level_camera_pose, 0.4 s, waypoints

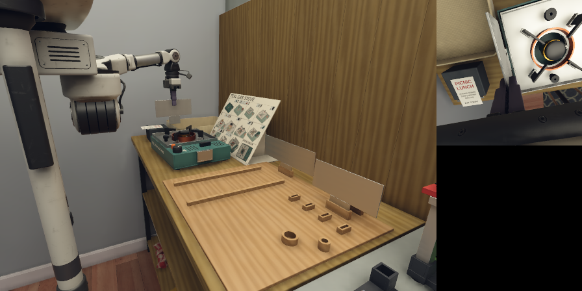R -225 144 1211, 0 100 0, 48 0 -88, 2. Base. Camera 1217, 0 29 96, 100 -1 0
R444536553500600500548500412002 B500500500

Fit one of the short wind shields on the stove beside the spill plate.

R442544554500600500550500413000
